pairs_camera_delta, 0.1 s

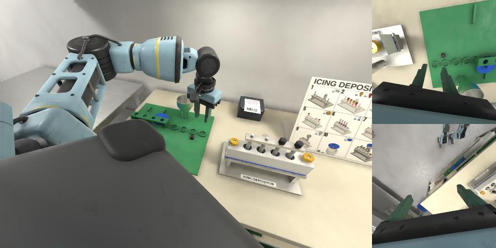R 426 162 -20, 0 73 68, -67 -51 55, 110. L 62 -29 582, 1 74 68, -78 -42 46, 35. Base. Head 48 43. Camera 1410, 0 -74 -68

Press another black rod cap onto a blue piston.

R: position x=+0 y=+0 z=+0 | L: position x=-24 y=+19 z=+38 rotation rx=+0.0 ry=-1.8 rz=-1.0 | base forward=+0 left=+0 turn_left=+0.0 | head pan=-0.1 tilt=+0.0
